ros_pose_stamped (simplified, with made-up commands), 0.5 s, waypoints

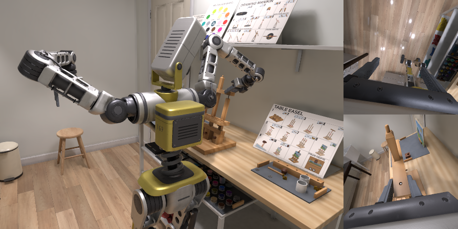R 185 -527 344, 80 12 -58, -1 -98 -21, 36. L 382 315 329, 0 0 -100, 0 -100 0, 110. Base. Camera -783 502 612, 80 -52 -29, -54 -84 3
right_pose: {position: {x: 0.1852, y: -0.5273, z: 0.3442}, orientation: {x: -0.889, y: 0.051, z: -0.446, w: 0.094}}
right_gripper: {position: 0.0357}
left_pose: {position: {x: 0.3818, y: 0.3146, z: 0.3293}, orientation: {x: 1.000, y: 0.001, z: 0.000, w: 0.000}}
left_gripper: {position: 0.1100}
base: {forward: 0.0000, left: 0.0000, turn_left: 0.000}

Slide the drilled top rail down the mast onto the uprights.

right_pose: {position: {x: 0.1857, y: -0.5251, z: 0.3319}, orientation: {x: -0.888, y: 0.051, z: -0.448, w: 0.094}}
right_gripper: {position: 0.0000}
base: {forward: 0.0001, left: 0.0000, turn_left: 0.000}
